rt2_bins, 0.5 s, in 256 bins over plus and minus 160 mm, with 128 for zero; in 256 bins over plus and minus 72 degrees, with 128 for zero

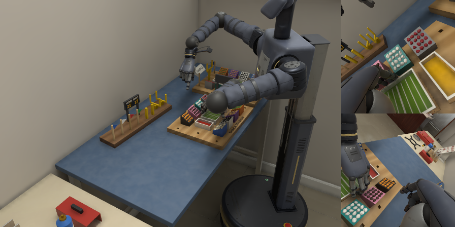R 451 -180 190, 0 0 -100, 35 94 0, 71, tips 15 -12 123, 15 105 124, 6 43 75, -10 40 67, -22 38 62. L 333 -75 54, 0 0 -100, -81 59 0, 96, tips 15 9 124, 21 -103 125, 4 -103 125, -12 -104 122, -27 -99 105. Base. Camera 622 1395 976, -3 -85 -53, -100 6 -3

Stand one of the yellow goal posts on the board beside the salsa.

0 162 133 138 128 128 122 126 128 141 129 128 115 129 128 128 128 128 128 128 128 129 127 133 135 168 128 128 128 0 128 128 128 128 128 128 128 128 128 128 128 128 128 128 128 128 128 128
